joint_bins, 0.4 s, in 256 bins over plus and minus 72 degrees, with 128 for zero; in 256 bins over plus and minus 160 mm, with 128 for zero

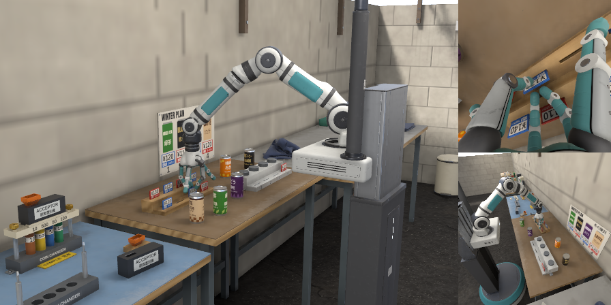R joints -24 46 90 0 44 19, 602 239 58, 0 0 -100, 100 9 0, 18, tips 0 -17 147, 108 -35 133, 10 14 147, -10 14 147, -109 -35 133. Torso joints 712. Base. Camera -679 1888 656, 54 -81 -21, -83 -56 0

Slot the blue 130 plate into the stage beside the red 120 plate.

128 129 128 128 127 128 30 128 128 128 128 128 128 128 128 128 128 128 128 128 128 128 128 128 128 128
